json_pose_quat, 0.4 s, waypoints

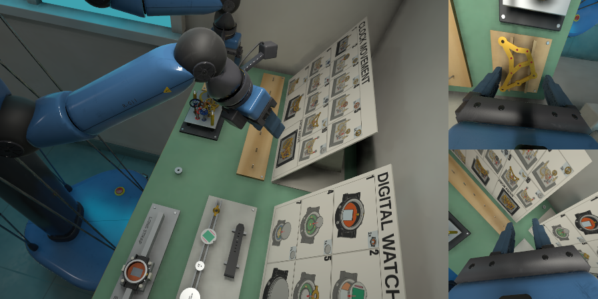R 612 -149 1085, 60 8 -80, 58 -73 37, 38. L 550 254 912, 0 0 -100, -93 36 0, 86. Base. Camera 478 -520 1520, 8 58 -81, 100 -6 5
{"right": {"position": [0.612, -0.149, 1.085], "rotation": [0.083, 0.877, 0.360, 0.308], "gripper": 0.038}, "left": {"position": [0.550, 0.254, 0.912], "rotation": [0.000, 0.568, -0.823, -0.001], "gripper": 0.086}, "base": [0.000, 0.000, 0.000]}

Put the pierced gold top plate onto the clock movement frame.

{"right": {"position": [0.630, -0.176, 1.080], "rotation": [0.098, 0.877, 0.355, 0.309]}}
